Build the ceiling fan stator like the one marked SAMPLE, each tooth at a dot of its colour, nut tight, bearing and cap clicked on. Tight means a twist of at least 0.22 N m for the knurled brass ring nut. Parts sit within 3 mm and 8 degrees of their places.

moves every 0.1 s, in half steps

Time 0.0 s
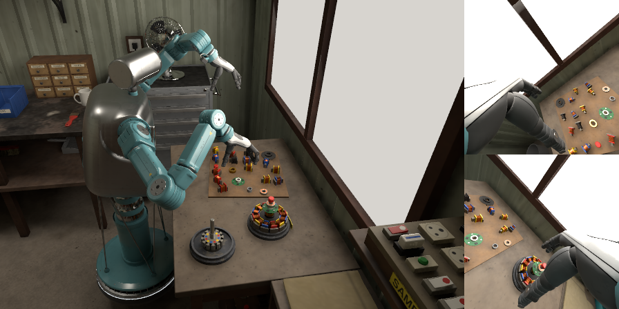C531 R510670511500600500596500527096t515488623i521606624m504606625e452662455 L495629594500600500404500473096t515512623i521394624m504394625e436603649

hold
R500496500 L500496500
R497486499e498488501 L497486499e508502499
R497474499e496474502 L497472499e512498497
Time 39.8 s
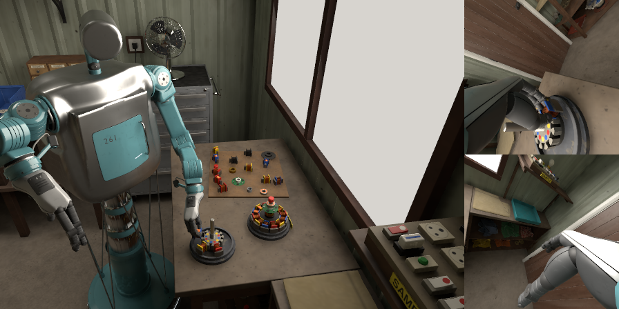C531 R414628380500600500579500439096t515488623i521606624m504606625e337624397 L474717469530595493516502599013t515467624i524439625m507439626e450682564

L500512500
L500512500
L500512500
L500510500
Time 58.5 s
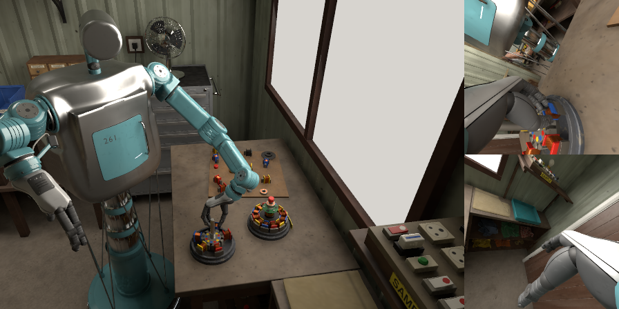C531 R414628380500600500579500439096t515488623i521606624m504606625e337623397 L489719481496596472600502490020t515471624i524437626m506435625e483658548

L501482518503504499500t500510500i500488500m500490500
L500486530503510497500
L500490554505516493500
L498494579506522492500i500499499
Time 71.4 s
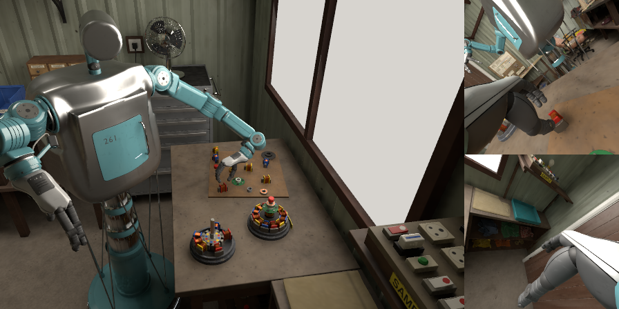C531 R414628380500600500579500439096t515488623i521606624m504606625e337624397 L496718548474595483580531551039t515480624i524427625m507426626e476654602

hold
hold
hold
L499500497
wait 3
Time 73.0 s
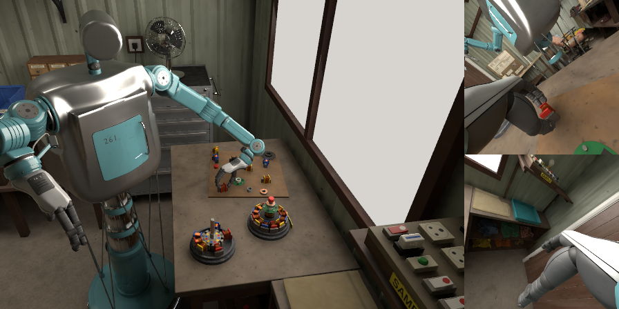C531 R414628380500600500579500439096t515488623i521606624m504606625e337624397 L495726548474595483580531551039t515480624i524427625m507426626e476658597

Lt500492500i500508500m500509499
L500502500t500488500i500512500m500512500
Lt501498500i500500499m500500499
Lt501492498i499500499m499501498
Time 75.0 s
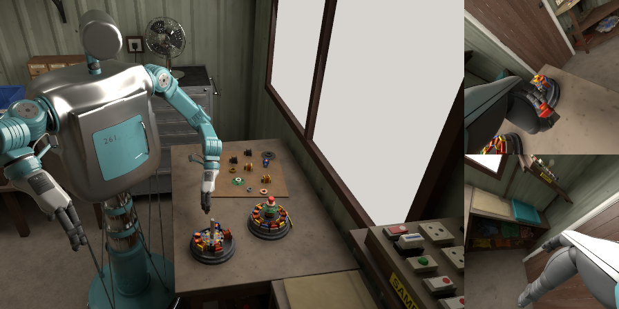C531 R414628380500600500579500439096t515488623i521606624m504606625e337624397 L479713498501600492494508599029t515475624i524431625m506431625e461670595

L505508414472446495500
L510510439477462493500
L508510460485476494500
L507508479493488497500
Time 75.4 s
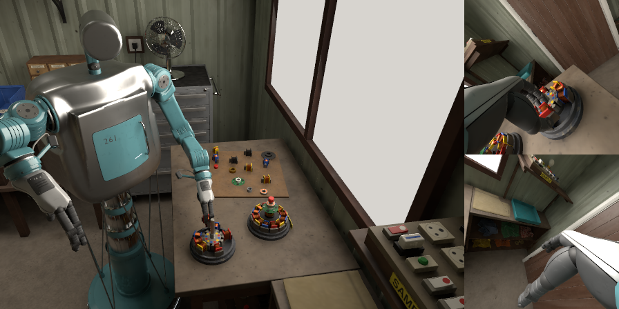C531 R414628380500600500579500439096t515488623i521606624m504606625e337624397 L481715483509597477465525590029t515475624i524431625m506431625e446681584

L503504493496496498500
hold
hold
hold
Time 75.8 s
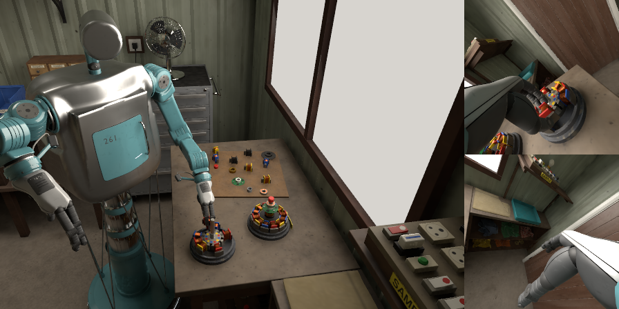C531 R414628380500600500579500439096t515488623i521606624m504606625e337624397 L481715482510596476464526589029t515475624i524431625m506431625e445681583

L501502498
L501506498501504503500
L501508498500504504500
L503510499
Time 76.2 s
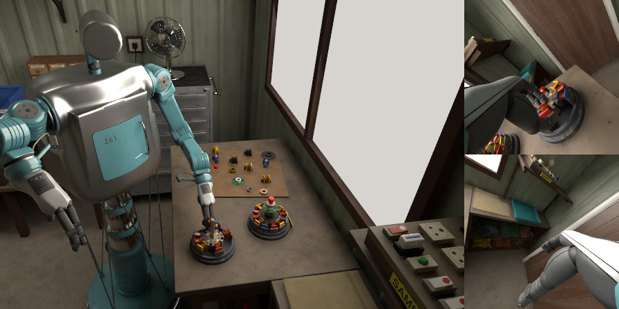C531 R414628380500600500579500439096t515488623i521606624m504606625e337624397 L481716481507597476465525590029t515475624i524431625m506431625e446681583

L500512500
L500512500
L500512500
L500512500
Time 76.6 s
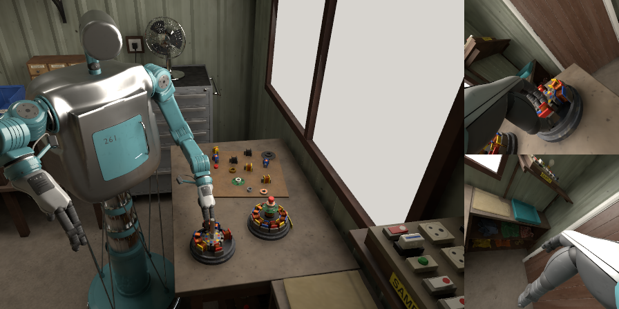C531 R414628380500600500579500439096t515488623i521606624m504606625e337624397 L481719481507597476465525590029t515475624i524431625m506431625e446681583

L500512500
L500510500
L498510499
L498508499
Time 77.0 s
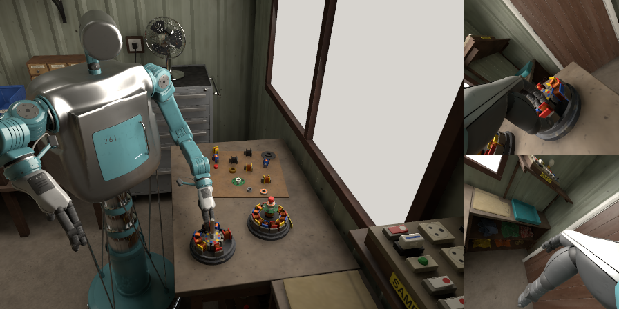C531 R414628380500600500579500439096t515488623i521606624m504606625e337624397 L481721481507597476465525590029t515475624i524431625m506431625e445681583

L500504500
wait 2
Lt501489498i499505499m500505499
L499496502t500497500i500501500m500501500
L501486503t500501500i500499500m500499500
L503472508500496500500t500501500i500499500m500499500
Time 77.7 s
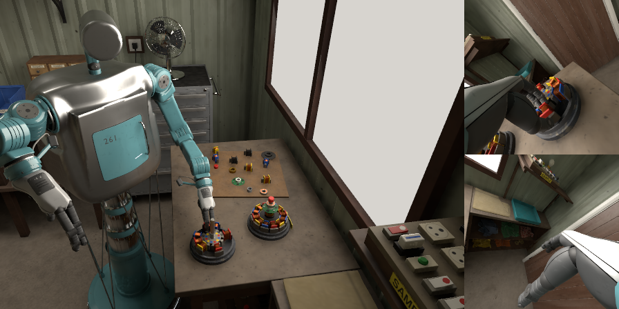C531 R414628380500600500579500439096t515488623i521606624m504606625e337624397 L481721482507597476465525590031t514476624i524430626m507431625e445681583

L514464523502484501500t500502500i500498500m500498500
L523468544506472502500t500503500i500496500m500496500
L537480567508456506500
L550492588510442506500t501502500
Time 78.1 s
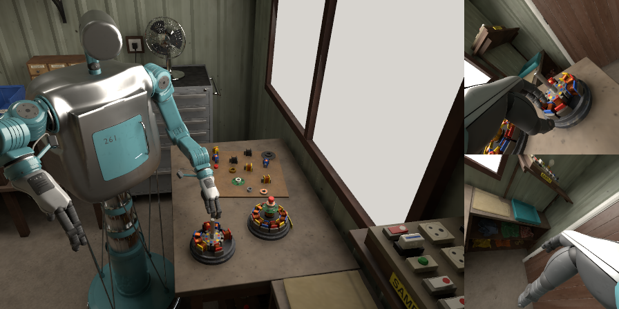C531 R414628380500600500579500439096t515488623i521606624m504606625e337624397 L486714491510598481447522582037t514479624i524427625m507427625e440682586

L559500604511432509500
L565500615511426511500
L570500619511422511500t500501500
L569502621510420513500e491502490
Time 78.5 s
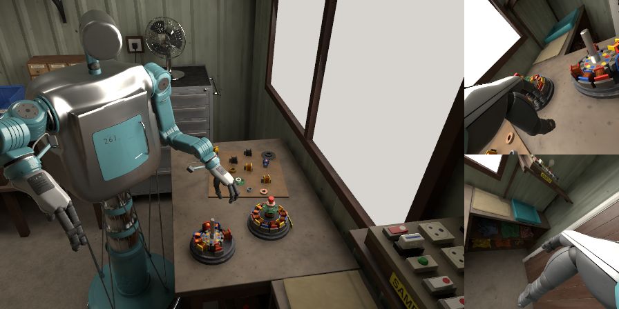C531 R414628380500600500579500439096t515488623i521606624m504606625e337624397 L500714515509599493411511545038t515480624i524426625m507427625e429683585

L569502621507420514500e512500492
L573500623505422515500
L571500622500422515500
L571500622500422515500
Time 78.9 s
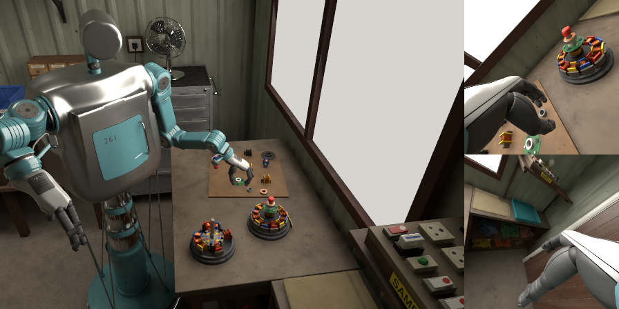C531 R414628380500600500579500439096t515488623i521606624m504606625e337623397 L514714541499600498401499489039t515480624i524426625m507426625e433684581

L570502624498422514500
L572504625497422514500
L571506627493422512500
L569508626491422511500
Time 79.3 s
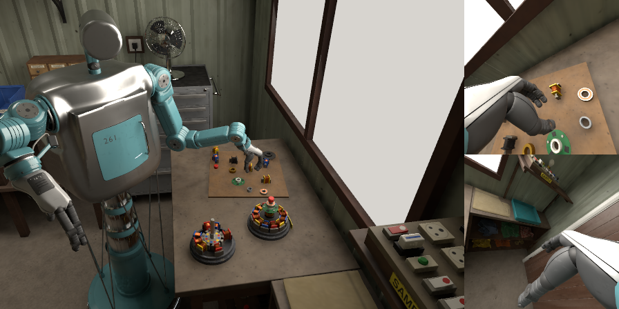C531 R414628380500600500579500439096t515488623i521606624m504606625e337623397 L529715568491599491423488437039t515480624i524426625m507426625e446683575

L568510623489422511500
L566508618490426509500
L555508603491436505500
L544508583492450503500
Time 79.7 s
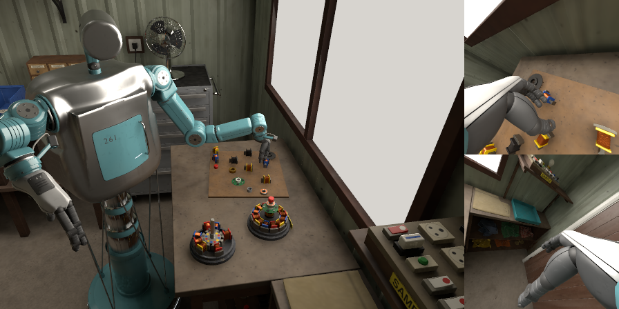C531 R414628380500600500579500439096t515488623i521606624m504606625e337623397 L542717592492597479467477408039t515480624i524426625m507426625e465675574

L531506556493466501500
L520504534497478501500
L511502515500490500500
hold
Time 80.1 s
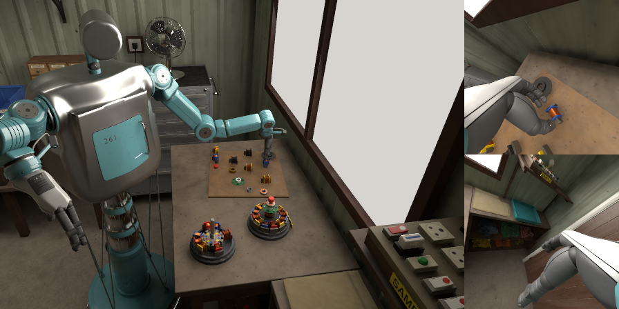C531 R414628380500600500579500439096t515488623i521606624m504606625e337623397 L547718600495597474484474405039t515480624i524426625m507426625e473669576

L500500500501500498500
hold
L500502500
L501518498
